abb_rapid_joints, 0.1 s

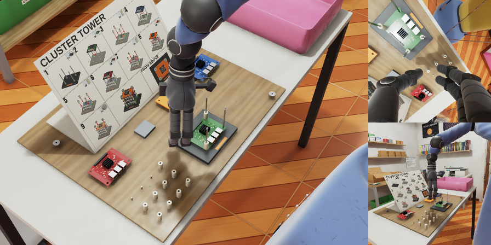R joints 124 20 -114 126 -50 24 45, 528 65 132, -13 18 -98, -88 42 20, 30, tips 0 -27 177, 15 26 178, -15 25 178. Torso joints 554. Camera -79 463 1088, 51 -35 -78, -57 -82 0
MoveAbsJ [124.4,20.4,-113.8,126.1,-49.7,23.9,44.7], vmax, fine, tool0;
g_MoveTo 30.1;
Set_thumb [0.0,-27.1,176.9];
Set_index [15.2,25.7,178.2];
Set_middle [-15.2,25.2,178.0];
Set_torso [554.0];

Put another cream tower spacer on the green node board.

MoveAbsJ [121.0,16.6,-114.9,124.0,-48.4,19.8,48.1], vmax, fine, tool0;
g_MoveTo 30.2;
Set_thumb [0.0,-26.8,176.9];
Set_index [15.2,25.8,178.1];
Set_middle [-15.2,25.2,178.4];
